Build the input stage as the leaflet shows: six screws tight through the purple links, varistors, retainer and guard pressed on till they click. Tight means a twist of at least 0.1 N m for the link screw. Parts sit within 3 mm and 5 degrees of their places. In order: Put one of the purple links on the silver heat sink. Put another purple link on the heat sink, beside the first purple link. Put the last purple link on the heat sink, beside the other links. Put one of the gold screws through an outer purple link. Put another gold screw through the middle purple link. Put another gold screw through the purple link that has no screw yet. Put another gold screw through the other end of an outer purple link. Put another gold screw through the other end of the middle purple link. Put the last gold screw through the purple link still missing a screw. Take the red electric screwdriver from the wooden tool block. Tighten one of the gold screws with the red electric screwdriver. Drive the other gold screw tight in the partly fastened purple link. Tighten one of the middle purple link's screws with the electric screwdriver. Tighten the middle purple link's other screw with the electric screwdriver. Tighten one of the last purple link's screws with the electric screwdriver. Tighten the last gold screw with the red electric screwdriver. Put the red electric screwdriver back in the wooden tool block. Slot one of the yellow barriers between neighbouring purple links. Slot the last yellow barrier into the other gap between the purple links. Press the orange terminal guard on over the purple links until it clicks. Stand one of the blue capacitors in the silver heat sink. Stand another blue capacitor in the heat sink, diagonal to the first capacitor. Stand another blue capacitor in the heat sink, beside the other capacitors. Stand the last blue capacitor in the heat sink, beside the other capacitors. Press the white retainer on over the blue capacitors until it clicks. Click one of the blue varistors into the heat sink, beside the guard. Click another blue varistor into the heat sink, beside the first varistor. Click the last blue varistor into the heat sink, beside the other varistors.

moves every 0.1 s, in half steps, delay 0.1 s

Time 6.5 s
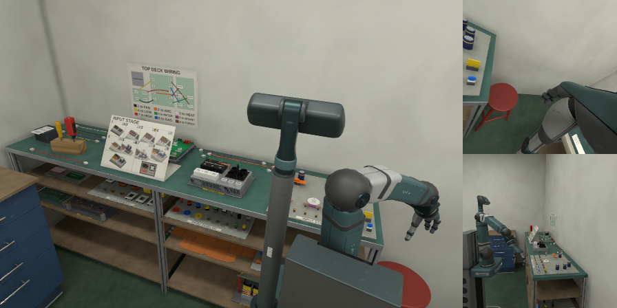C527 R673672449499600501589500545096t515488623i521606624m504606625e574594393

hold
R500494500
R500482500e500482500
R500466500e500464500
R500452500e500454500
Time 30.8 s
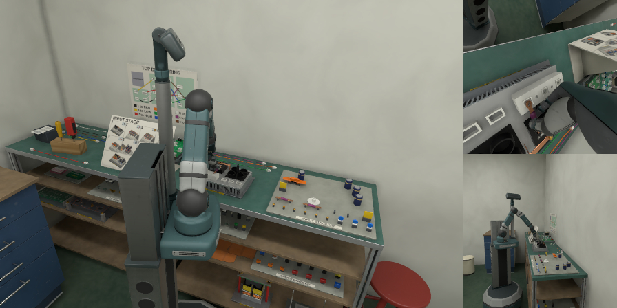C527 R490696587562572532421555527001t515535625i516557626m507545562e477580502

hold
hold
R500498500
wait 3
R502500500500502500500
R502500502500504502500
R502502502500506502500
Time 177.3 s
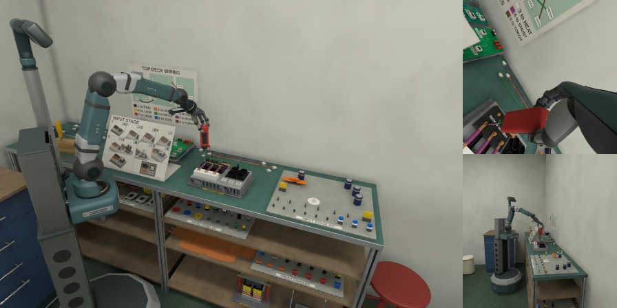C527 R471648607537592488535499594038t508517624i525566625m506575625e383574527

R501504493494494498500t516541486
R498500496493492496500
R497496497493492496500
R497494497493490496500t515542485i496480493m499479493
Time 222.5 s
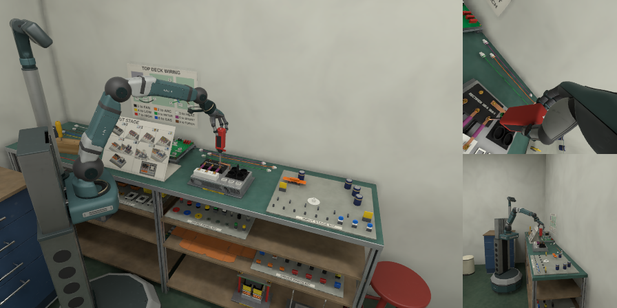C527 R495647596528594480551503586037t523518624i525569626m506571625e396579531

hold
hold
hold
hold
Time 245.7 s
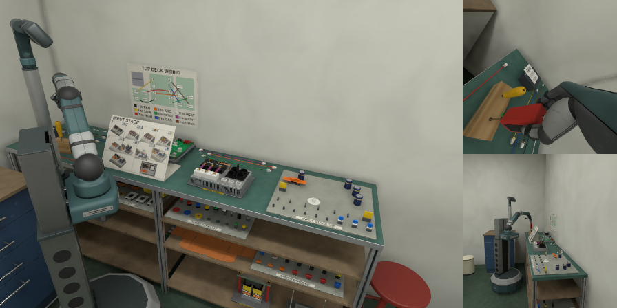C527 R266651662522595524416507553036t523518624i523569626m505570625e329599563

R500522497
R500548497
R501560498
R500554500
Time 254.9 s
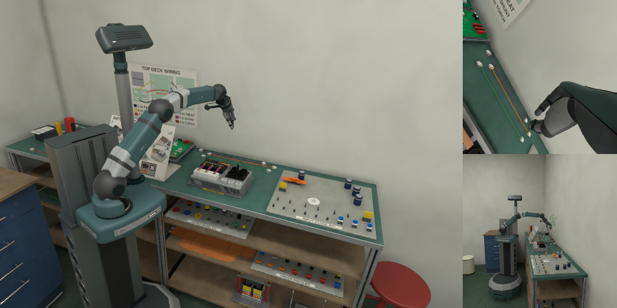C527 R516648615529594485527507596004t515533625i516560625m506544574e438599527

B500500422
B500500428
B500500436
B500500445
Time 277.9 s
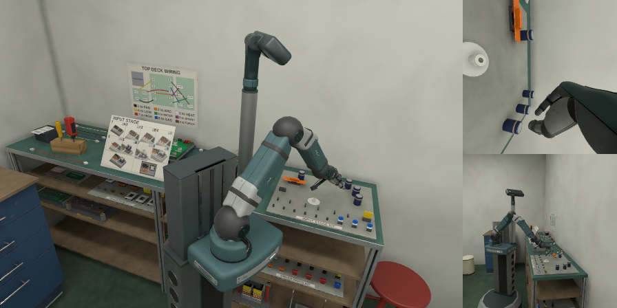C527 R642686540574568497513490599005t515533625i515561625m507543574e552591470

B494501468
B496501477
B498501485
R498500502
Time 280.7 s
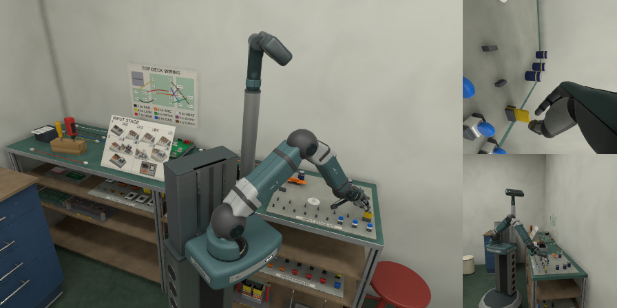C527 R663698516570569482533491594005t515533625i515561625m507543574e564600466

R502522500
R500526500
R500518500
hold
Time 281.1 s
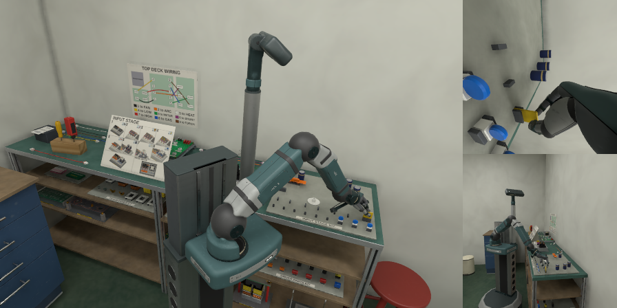C527 R663703516570570482533491594005t515533625i515561625m507543574e566603467

hold
hold
R498500502t500505500i500496500
hold
R498498500500500500500t500505500i501495500
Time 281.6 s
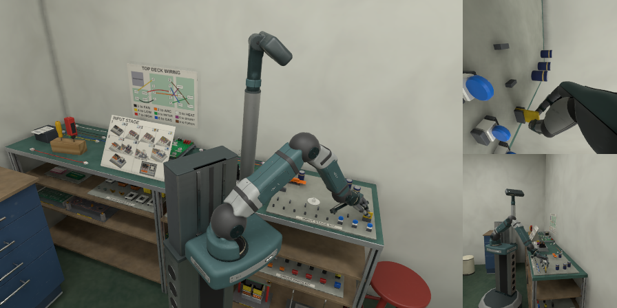C527 R663703516570570482533491594000t515536625i516559625m507543574e566603467

Rt500505500i501495500
R500500500t500505500i501495500
Rt500505500i500495500
Rt500503499i500497499
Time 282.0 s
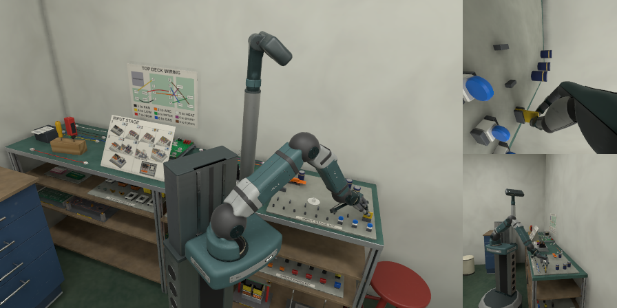C527 R663703516570570482533491594000t515539625i516555626m507543574e566603467

Rt501507497i501493497m500500497
R500490500
R500472500t501509497i501491497m500500497
R498458500t501508498m500500497
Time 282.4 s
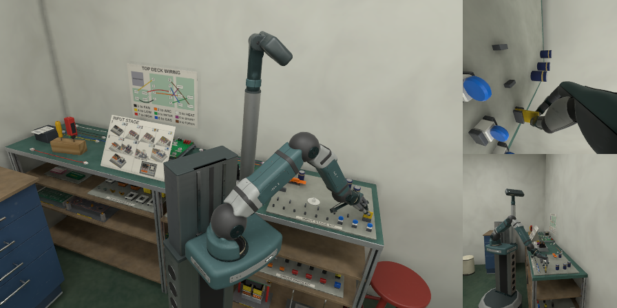C527 R663701516569570482533491594000t515540624i516555626m507543571e565601467

R500454500m500500497
R500466500
Rm500500497
R500496498
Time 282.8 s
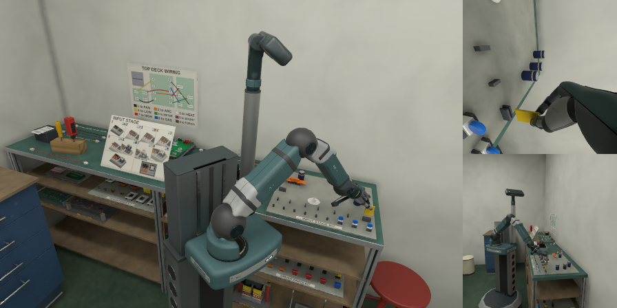C527 R663694516570570482533491594000t515540625i516554626m507543568e563598465

hold
R500498500m500501498
hold
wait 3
R490478515500498500500
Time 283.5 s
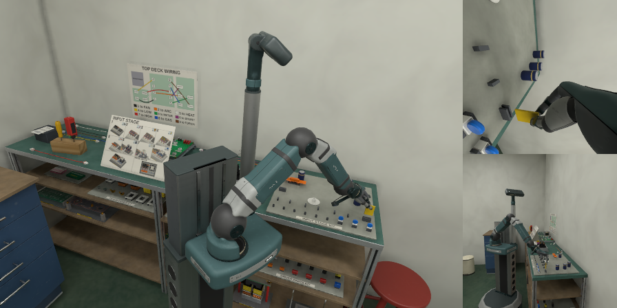C527 R663694516570570482533491594000t515540625i516554626m507544565e562598465

R481458528500494500500
R472440537500492498500
R468440537500492500500
R472444535500492500500
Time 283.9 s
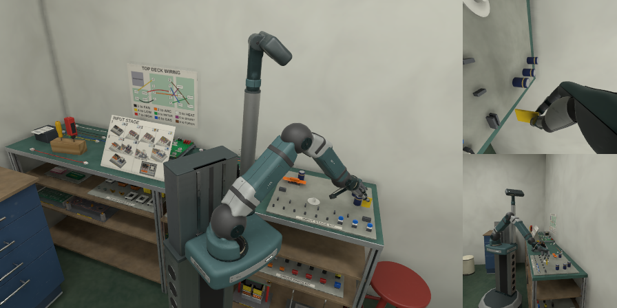C527 R658684522571569485529491595000t515540625i516554626m507544565e557593465

R477456528
R486474517
R495492508500498500500
R500498502500500500500
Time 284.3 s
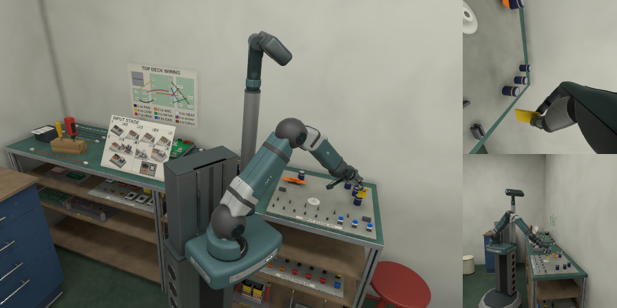C527 R655678526571569487526491596000t515540625i516554626m507544565e553590465

R500500500
hold
B501500505
B504500513
B507500523
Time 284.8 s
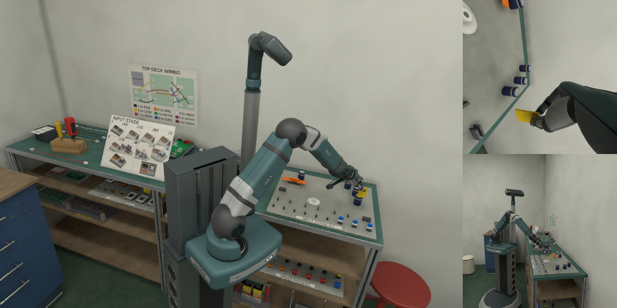C527 R655678528571569488525491596000t515540625i516554626m507544565e553590465

R500500500 B511500532
B513500541
R498500502 B516501550
B518501557
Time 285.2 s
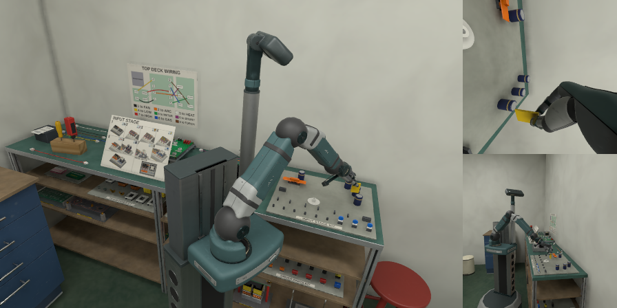C527 R649678539572569495516491598000t515540625i516554626m507544565e554590468

R498498501 B521501564
R500498500500500500500 B522501569
B524502576
B525502581
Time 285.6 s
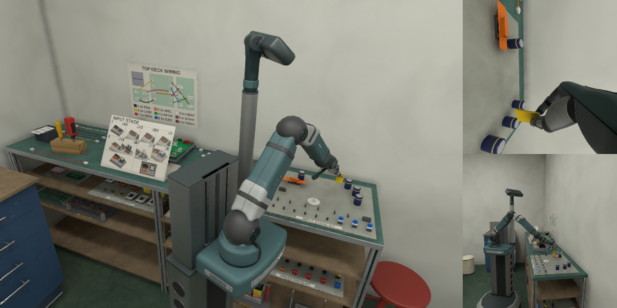C527 R635678560571569509497491600000t515540625i516554626m507544565e555590472

B526502583
B527502584
B527502586
B527502586
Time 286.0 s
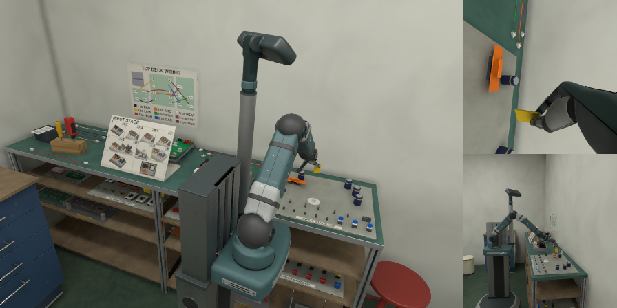C527 R611678582567569526473491596000t515540625i516554626m507544565e555590477

B527502585
B526502583
B525502579
B523502575
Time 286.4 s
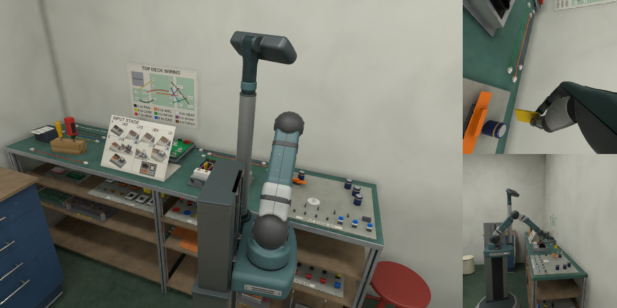C527 R583678597559569541451491587000t515540625i516554626m507544565e554590482

B521502569
B519502562
B517501554
R500500500 B515501546
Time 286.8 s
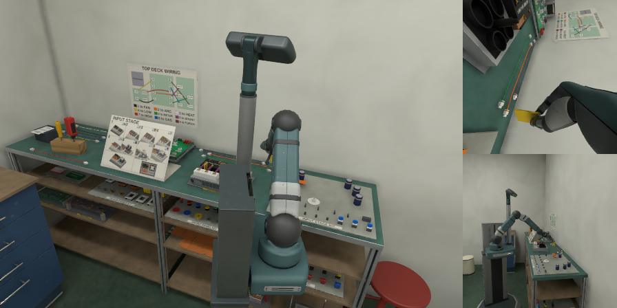C527 R559678604550569551435491576000t515540625i516554626m507544565e552590486

R502500499 B512501538
B509501529
B505501519
B502501510
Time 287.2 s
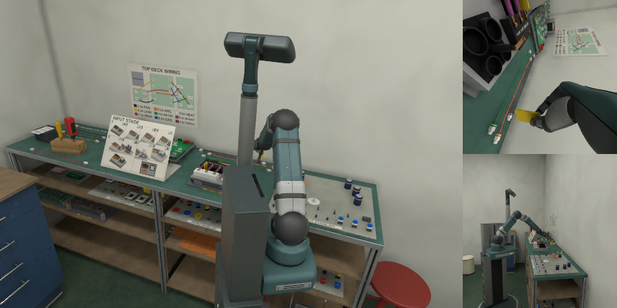C527 R547678606545569556428491569000t515540625i516554626m507544565e551590487

R502500499 B501501512
B500501527
R500500500 B500501545
R496498500 B500501554
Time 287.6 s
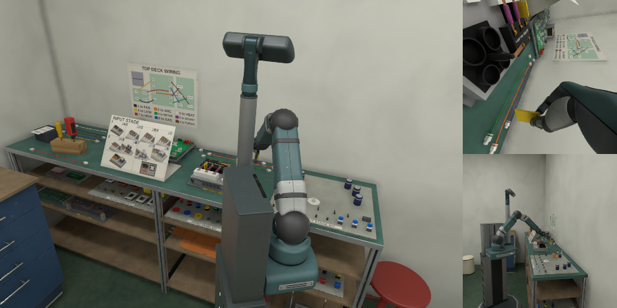C527 R538678606542569558425491565000t515540625i516554626m507544565e548590488

B500501552
B500501539
R502500499 B499501519
hold
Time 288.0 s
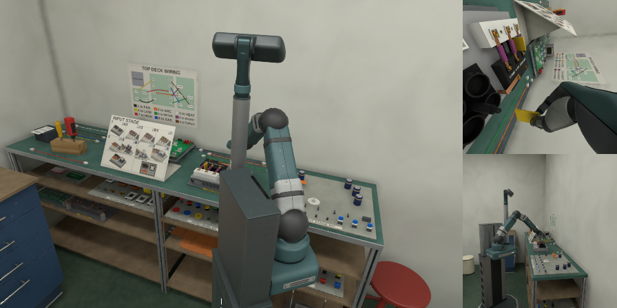C527 R515678604534569563417491555000t515540625i516554626m507544565e541590488

R504500499
R502500500
hold
hold
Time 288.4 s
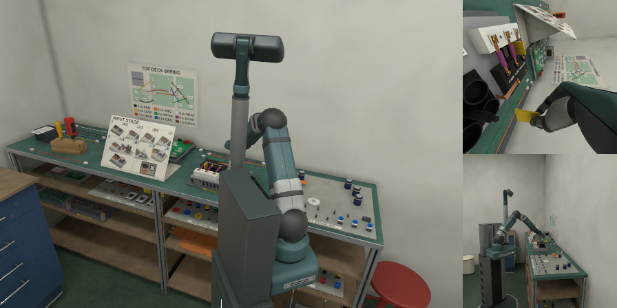C527 R515678604534569563417491555000t515540625i516554626m507544565e541590488

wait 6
R502500500
R502500500500500500500
hold
hold
R472502484500494500500
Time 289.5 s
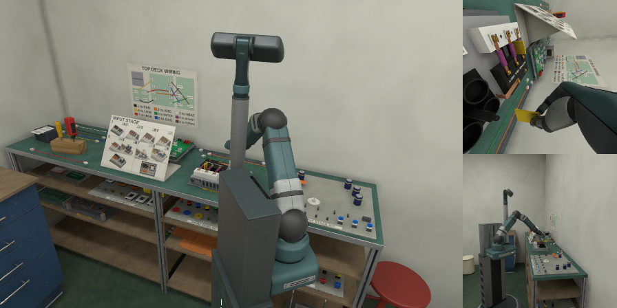C527 R515678604535569563417491555000t515540625i516554626m507544565e541590488

R442504468500490500500
R420504455502486500500
R413506452502484500500
R411508450502482500500
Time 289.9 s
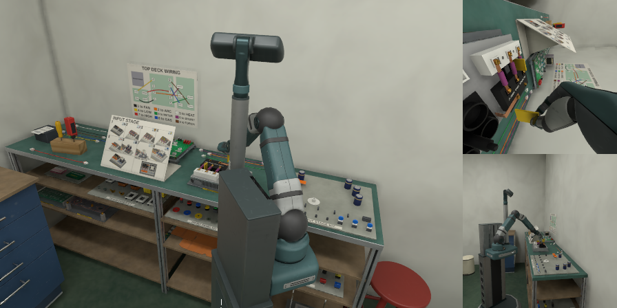C527 R501679597529569567412491547000t515540625i516554626m507544565e537589485

R411508452500484500500
R427514459500486500500
R450522470500490500500
R474530485
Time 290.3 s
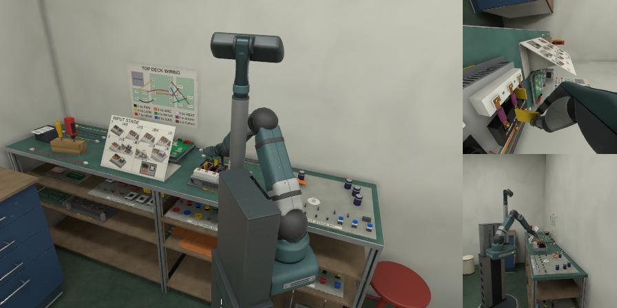C527 R487682589522568570408491538000t515540625i516554626m507544565e532589483

R488528494
R498518498
R500506498
hold
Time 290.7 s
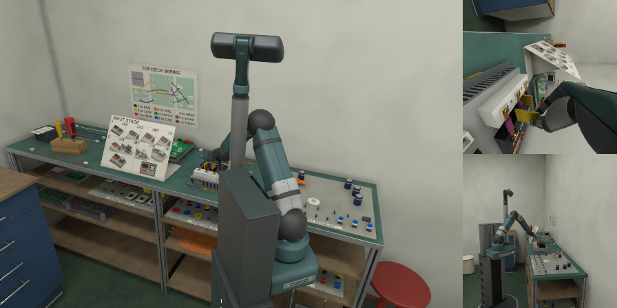C527 R485686588521569570408491538000t515540625i516554626m507544565e531590485

Rt502508498i501492498m500500499
hold
hold
hold
hold
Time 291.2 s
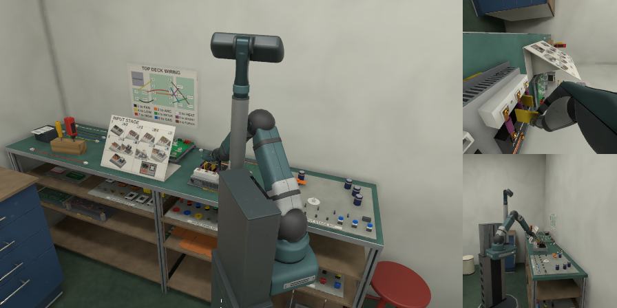C527 R485686588521569570408491538000t515540625i516554626m507544564e531590485

R500502500
R500506500
R500512500
R500514500
R500510498
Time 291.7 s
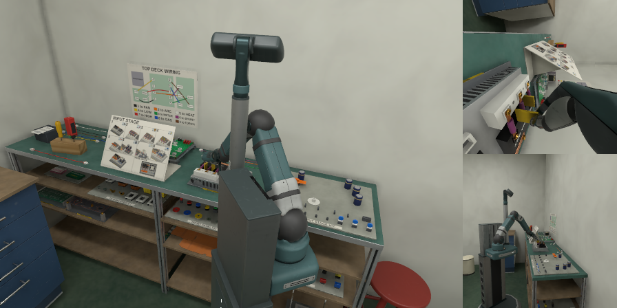C527 R485688588521569570408491538000t515540625i516554626m507544564e530591486

hold
hold
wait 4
R500502500
R500504500
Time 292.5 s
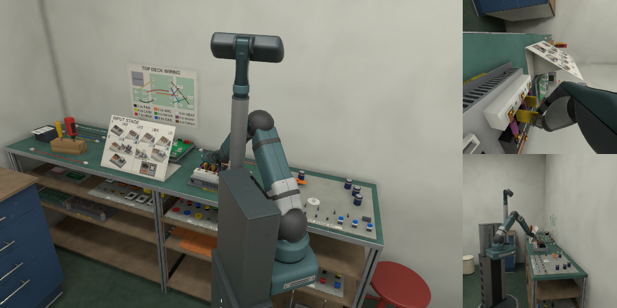C527 R485688588521569570408491538000t515540625i516554626m507544564e530592486

R500510500
R500514500
R500518502
R500520502
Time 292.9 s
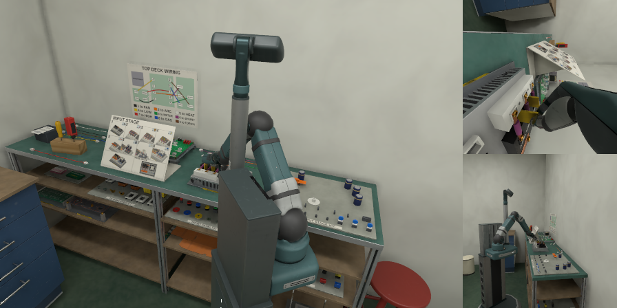C527 R485691589521569570408491538000t515540625i516554626m507544564e530593487

R502514500
R502506500
hold
hold
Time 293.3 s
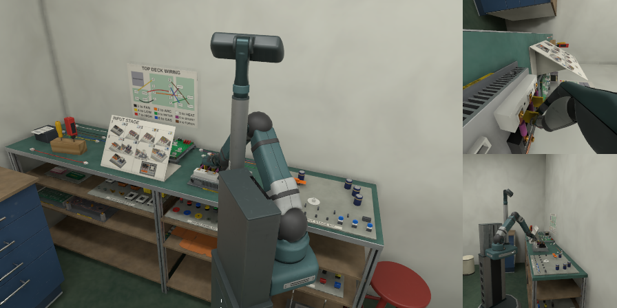C527 R485693589522569570408491538000t515540625i516554626m507544564e529594488

hold
R500500500
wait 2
Rt501504499i501496499
Rt500501500i500499500
Rt500498500i500502500
Rt500496500i499504500
Rt500492499i499508499m500499503
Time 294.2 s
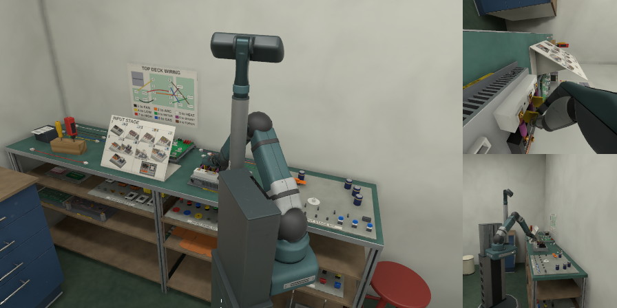C527 R485693589522569570408491538000t515538625i516555626m507544564e529594488

Rt500492499i499511498m500499506
Rt500496499i499507498m500500506
Rt500499500i500502500m500500502
Rt500501500m500500502
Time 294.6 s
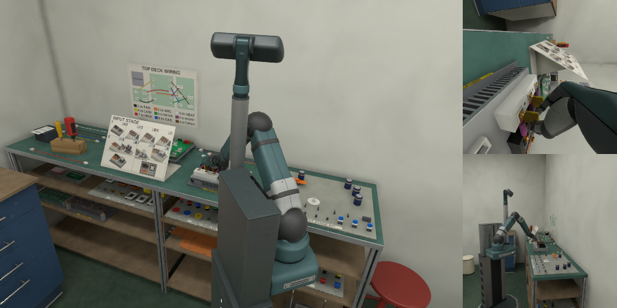C527 R485693589522569570408491538007t515531624i515563625m507544570e529594488

Rt500501500i500498500m499500502
hold
Rm500500502
Rm500500502
R500488500m500500502
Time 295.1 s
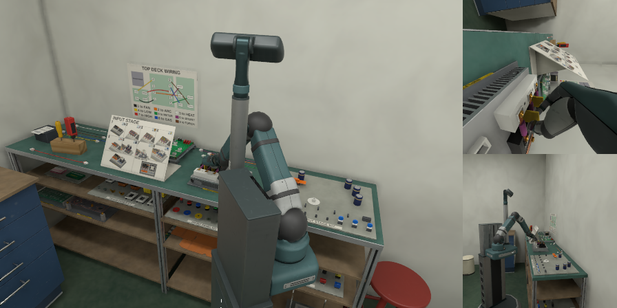C527 R485693589522569570408491538005t515532624i515561625m506543573e529594488

R500466500
R500450500m500500501
R500448498
R500462500
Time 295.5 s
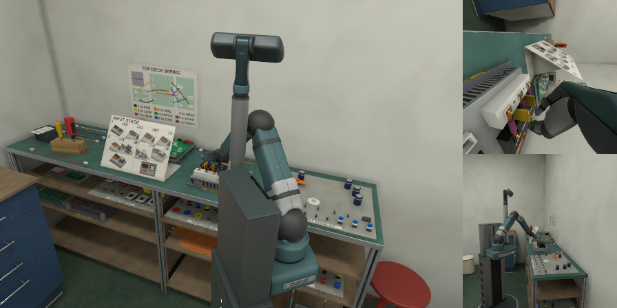C527 R485685589521568570408491538005t515532624i515561625m506543574e531590484

R500482500
hold
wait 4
Rt500499500i500502501m500500501
Rt500490502i500513503m499501510
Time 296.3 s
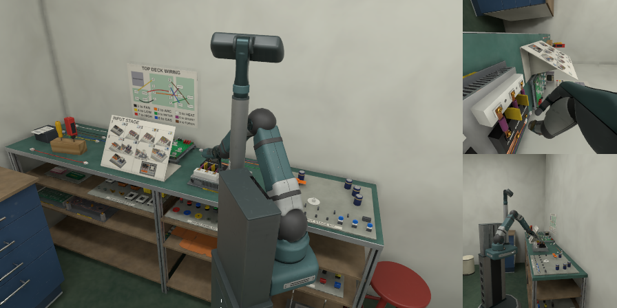C527 R485682589521569570408491538005t515532624i515562625m506543574e531589483

Rt500474502i503528502m498509531
Rt500464500i506534500m499536547
Rt500466497i505529497m499558539
Ri506518496m502547519
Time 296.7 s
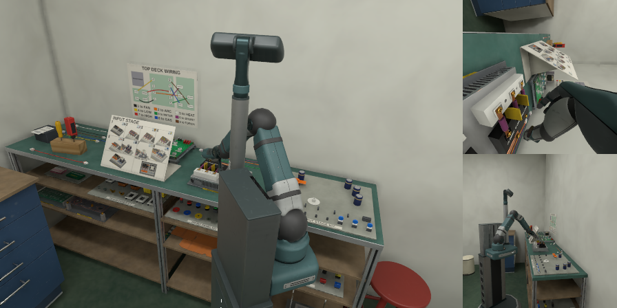C527 R485683589522569570408491538059t515503626i519593628m504563616e531589483

Rm502528502
Rt500496499m502513499
hold
hold
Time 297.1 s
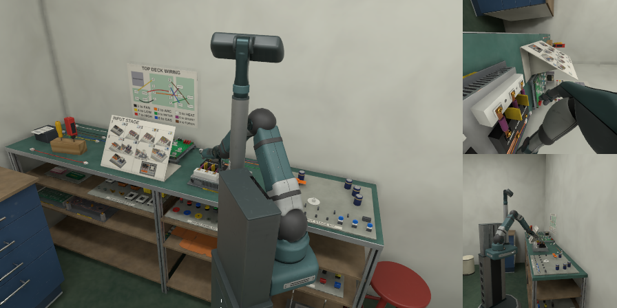C527 R485683589522569570408491538096t515488623i523602625m506604625e531589483

R533494503494510508500t500512501i500490500m500487500
R567490505487522513500t500511501m500488500
R592488506483528516500t500514501i500491500m500488500
R597488505483530516500t500512500i501492499m500488500
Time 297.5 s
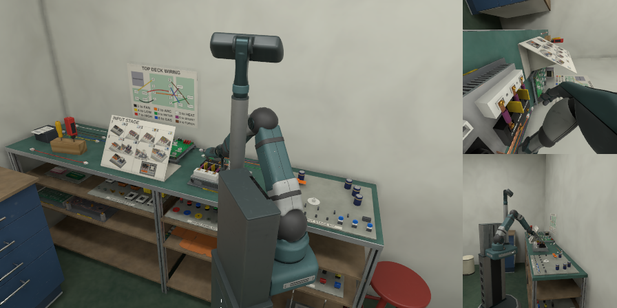C527 R494681589524574563413488547080t515498624i523593626m507595625e536587482

R601488502481532517500t500513500i500490500m500488500
R601488502482534519500t500512500i500490500m500488500
R601490502484534518500t500511500i500489500m500488500
R599494502486534518500t500510500i500489500m500488500
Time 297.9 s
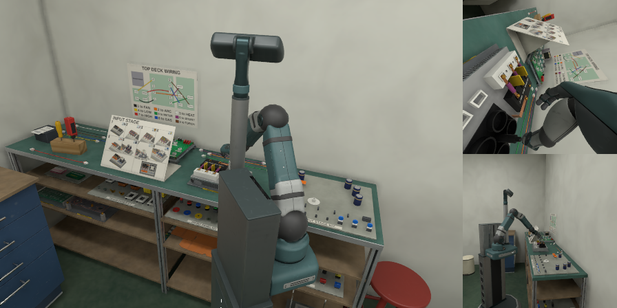C527 R513680589526584548427485567054t515513624i524582626m507581625e543583480

R599494502486534518500t500509500i500488500m500488500
R599496502486534518500t500509500i500488500m500490500
R599496502486534518500t500509500i500494500m500495500
R599496502487536517500t500503500i500496500m500497500
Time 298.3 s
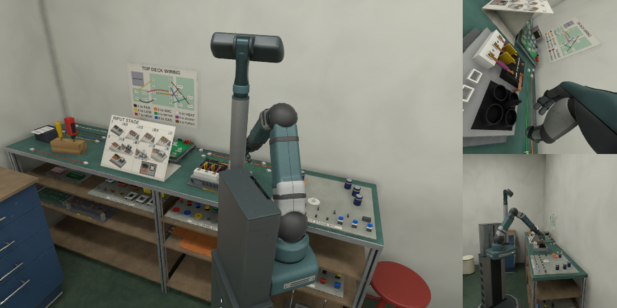C527 R533679588525591532448485584028t515524625i524567626m507567625e549582479

R599498502489536517500t500504500
R597500501489536517500t500503499i500496499m500497499
R597504501489536517500t500501500i500499500m500499500
R597510501489536517500t500501500
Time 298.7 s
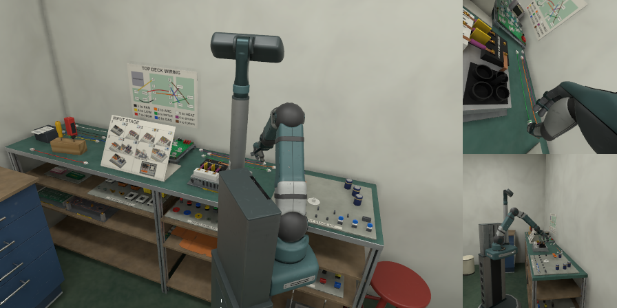C527 R551679588519596519472487595020t515529624i524564625m507564625e555582479

R599522502491536516500i500501500
R597534503491536516500
R597546503492536518500
R597554501494536518500
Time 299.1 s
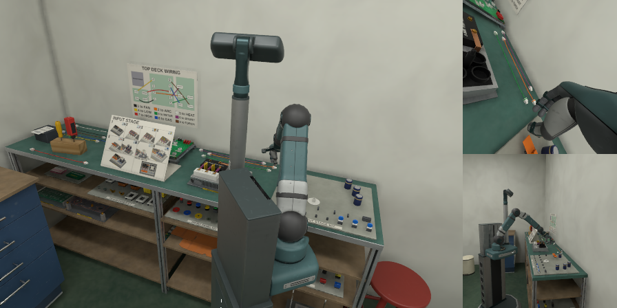C527 R570684589510599509499491600020t515529624i524564625m507564625e561585484

R598556498494538518500
R598556496493536516500
R587550495495532513500
R572542492496526511500
